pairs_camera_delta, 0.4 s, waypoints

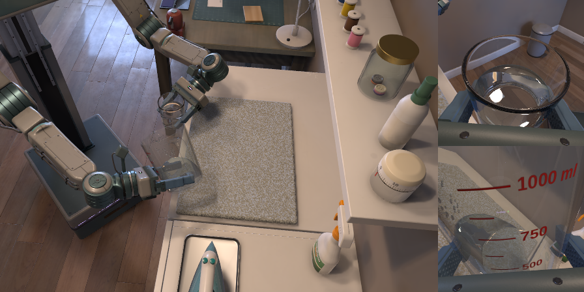R -93 71 929, 93 -17 33, 36 18 -91, 107. L -153 -90 1110, -67 74 -3, -68 -60 42, 74. Camera 929, 3 -60 -80

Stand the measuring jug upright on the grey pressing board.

R: position x=+5 y=+9 z=+8 rotation rx=+14.6 ry=-7.9 rz=+7.2 grip=-10 | L: position x=+41 y=-85 z=+55 rotation rx=-0.2 ry=+1.5 rz=+1.6 grip=-10
